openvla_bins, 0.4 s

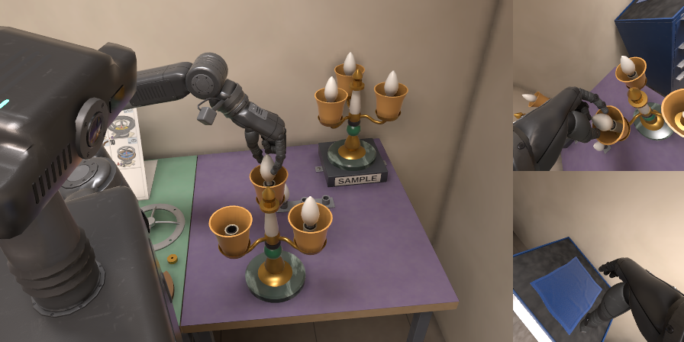R 330 280 90, 8 78 63, 93 -29 24, 96, tips 15 -12 123, 21 106 124, 4 106 125, -13 107 122, -28 104 102. L 24 -15 888, 8 78 62, -99 -3 16, 7, tips -3 -30 124, 32 -61 125, 7 -44 71, -10 -41 65, -21 -41 58. Base. Camera 811, -8 -78 -62

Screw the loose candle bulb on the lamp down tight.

128 128 128 128 128 128 255 128 128 128 128 128 128 128 128 128 128 128 128 128 128 128 128 128 128 128 128 128 55 141 132 128 115 124 128 128 128 128 128 128 128 128 128 128 128 128 128
